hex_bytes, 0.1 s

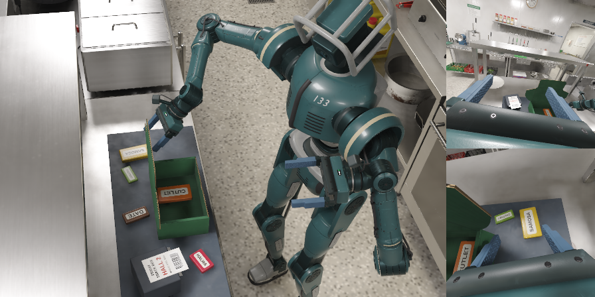R -161 1414 1317, -61 76 -23, -36 0 93, 87. L 222 1047 846, -99 13 -5, -5 3 100, 110. Base. Camera 1525, 4 74 67, 100 -5 0

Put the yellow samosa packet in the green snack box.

7FF8688857EF7ED7F635C800800800800800800000800800800
